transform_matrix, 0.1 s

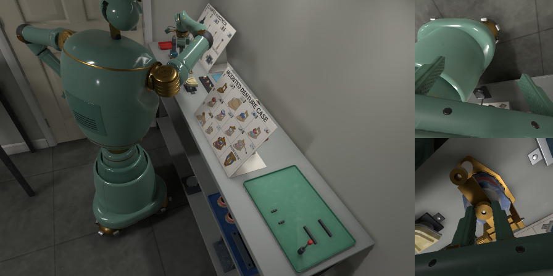R 582 -21 957, 1 -1 -100, 89 45 0, 24. L 113 339 650, -8 -26 -96, 96 24 -15, 110. Base. Camera -638 -720 1744, 65 24 -72, 45 -88 11
right matrix: -0.452 0.892 0.007 0.582 0.892 0.452 -0.010 -0.021 -0.012 0.002 -1.000 0.957; gripper: 0.024
left matrix: -0.265 0.961 -0.082 0.113 0.936 0.237 -0.260 0.339 -0.230 -0.146 -0.962 0.650; gripper: 0.110
base: 0.000 0.000 0.000

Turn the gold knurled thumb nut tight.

right matrix: 0.029 1.000 0.001 0.581 1.000 -0.029 -0.012 -0.021 -0.012 0.001 -1.000 0.954; gripper: 0.000
left matrix: -0.265 0.961 -0.082 0.113 0.936 0.237 -0.259 0.339 -0.230 -0.146 -0.962 0.650
